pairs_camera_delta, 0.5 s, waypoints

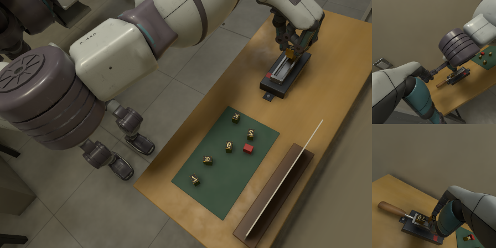R 255 -186 600, 21 47 86, 70 54 -46, 4, tips 21 41 153, 24 76 154, 9 55 78. L 175 -428 565, 18 46 87, -76 -50 41, 119, tips 21 14 152, 30 -128 154, 6 -130 154. Camera 582, -18 -46 -87

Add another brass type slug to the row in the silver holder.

R: position x=+8 y=+6 z=+20 rotation rx=-0.2 ry=+0.4 rz=-1.3 grip=-4 thumb thumb_x=+1 thumb_y=+12 thumb_z=-4 index index_x=+2 index_y=-13 index_z=-4 middle middle_x=+0 middle_y=+0 middle_z=+0 | L: position x=+0 y=+0 z=+0 thumb thumb_x=+0 thumb_y=+0 thumb_z=+0 index index_x=+0 index_y=-1 index_z=+0
